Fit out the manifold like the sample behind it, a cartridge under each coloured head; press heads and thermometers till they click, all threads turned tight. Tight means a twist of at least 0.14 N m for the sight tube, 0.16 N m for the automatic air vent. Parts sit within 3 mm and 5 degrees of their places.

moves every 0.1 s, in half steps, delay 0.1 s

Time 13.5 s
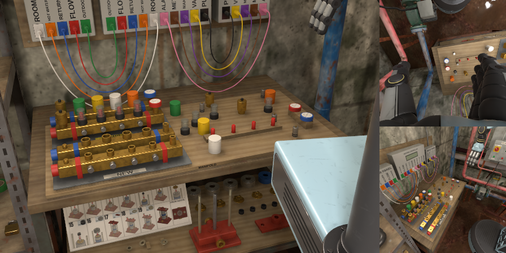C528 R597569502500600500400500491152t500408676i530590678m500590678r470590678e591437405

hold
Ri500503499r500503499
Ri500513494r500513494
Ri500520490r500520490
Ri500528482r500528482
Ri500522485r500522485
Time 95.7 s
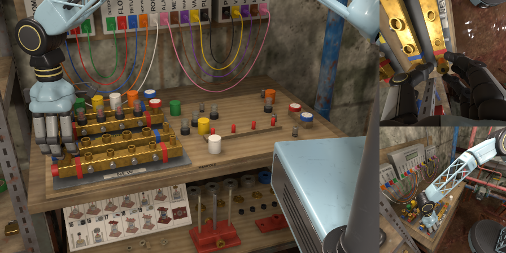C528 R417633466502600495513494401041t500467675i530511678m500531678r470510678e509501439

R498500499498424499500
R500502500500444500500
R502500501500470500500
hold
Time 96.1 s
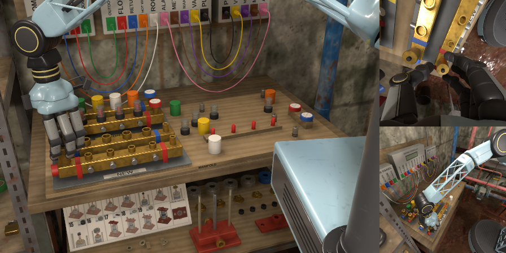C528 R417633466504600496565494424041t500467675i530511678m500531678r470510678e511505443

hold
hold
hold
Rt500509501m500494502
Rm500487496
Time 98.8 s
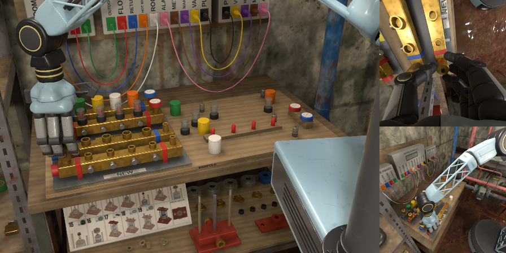C528 R417633466501600494499494400025t500475676i530511678m500523676r470510678e509501439

R500498496500594500500
R499498497502594501500t500502499
R500498500502594501500t500506499
R502498501500596500500t500510498
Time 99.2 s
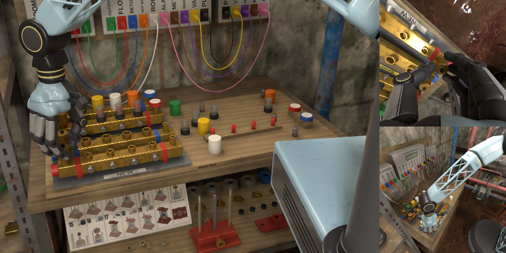C528 R417633465497600496434495425026t500472676i530511678m500521676r470510678e505496432

R502498501499594502500t500513497
R501498498499592502500
R501498498500592500500
R499498497500592500500
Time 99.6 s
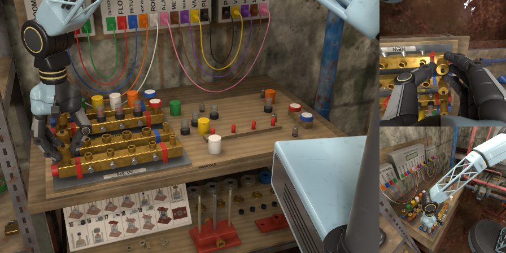C528 R417633466495600499401495487025t500474676i530511678m500523676r470510678e501493424

R499498497502592501500t500501499
R498498499502592501500t500502499e468498446
R500498500500592500500t500504498
R501498498500592500500t500506498
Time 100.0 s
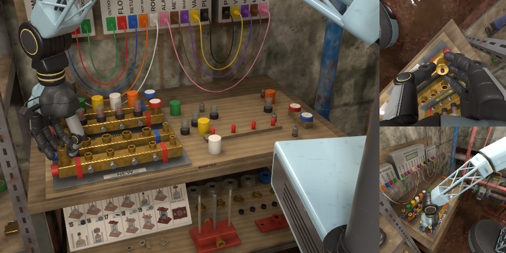C528 R417633466496600502416495554026t500473676i530511678m500522676r470510678e495492414

R501498498502592501500t500509497
R501498498502592501500t500511497
R501498498500592500500
R500498500500592500500
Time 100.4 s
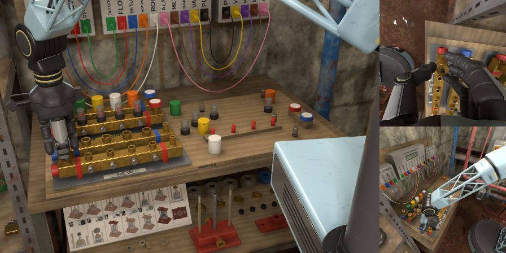C528 R417634466498600505463495593026t500474676i530511678m500523676r470510678e489493404

R500498500501592498500t500502500
R500498500503592499500t500503500e470524456
R500498500502592501500t500504499
R501498498500590500500t500506498
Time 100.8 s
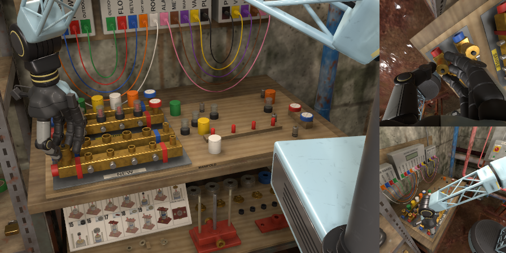C528 R417634466502600505540494591026t500473677i530511678m500523676r470510678e483498396

R501498498500590500500t500508497
R501498498502592501500t500509496
R501498498502584501500e481526473
R503498499500568500500
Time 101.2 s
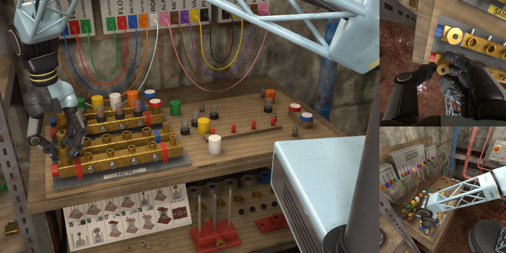C528 R417634466505600503589495545026t500474676i530511678m500523676r470510678e479503390

R501498498500546500500
R501498498500520500500
hold
hold
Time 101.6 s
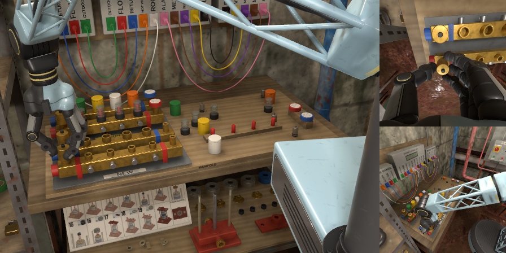C528 R417634466505600502598495518026t500474676i530511678m500523676r470510678e476506387

R501498498500508500500t500507498i500580500m500492499r500580500
R501498498500520500500t500516494i500605486m500480493r500606486
R501498498500532500500t500523491i500584486m500469487r500585486
R503498497500542500500i500532488r500532488
